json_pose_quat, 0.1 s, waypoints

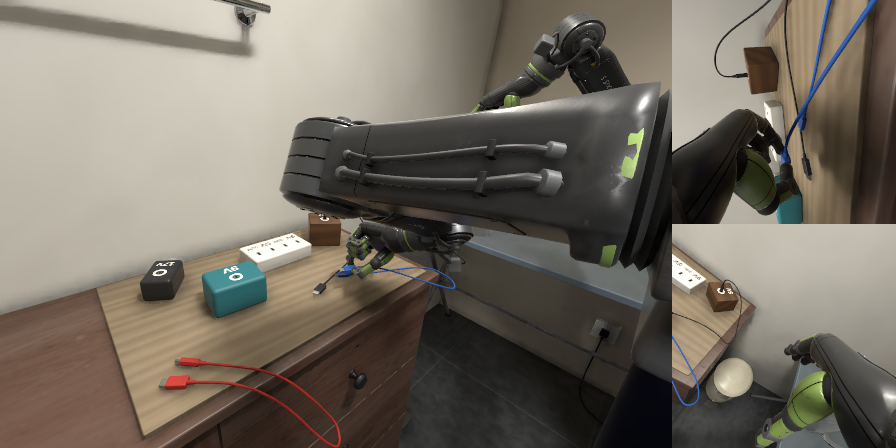R 413 -304 314, 0 0 -100, 100 0 0, 96, tips 15 -12 123, 21 106 124, 4 106 125, -13 107 122, -28 104 102. L 502 35 57, 35 69 -63, -89 46 0, 5, tips 18 -32 107, 18 -60 108, 7 -45 63, -10 -43 56, -22 -41 51. Base. Camera 125 431 378, 67 -64 -38, -67 -74 5
{"right": {"position": [0.413, -0.304, 0.314], "rotation": [0.001, -0.707, -0.707, 0.000], "gripper": 0.096, "thumb": [0.015, -0.012, 0.123], "index": [0.021, 0.106, 0.124], "middle": [0.004, 0.106, 0.125], "ring": [-0.013, 0.107, 0.122], "little": [-0.028, 0.104, 0.102]}, "left": {"position": [0.502, 0.035, 0.057], "rotation": [0.366, -0.469, 0.772, 0.225], "gripper": 0.005, "thumb": [0.018, -0.032, 0.107], "index": [0.018, -0.060, 0.108], "middle": [0.007, -0.045, 0.063], "ring": [-0.010, -0.043, 0.056], "little": [-0.022, -0.041, 0.051]}, "base": [0.000, 0.000, 0.000]}

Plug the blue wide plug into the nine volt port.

{"right": {"position": [0.413, -0.303, 0.314], "rotation": [0.000, -0.707, -0.707, 0.000]}, "left": {"position": [0.510, 0.034, 0.062], "rotation": [0.342, -0.481, 0.779, 0.213], "gripper": 0.000, "thumb": [0.019, -0.044, 0.101], "index": [0.020, -0.049, 0.102], "middle": [0.007, -0.044, 0.062], "ring": [-0.010, -0.044, 0.055], "little": [-0.021, -0.041, 0.051]}, "base": [0.000, 0.001, 0.000]}
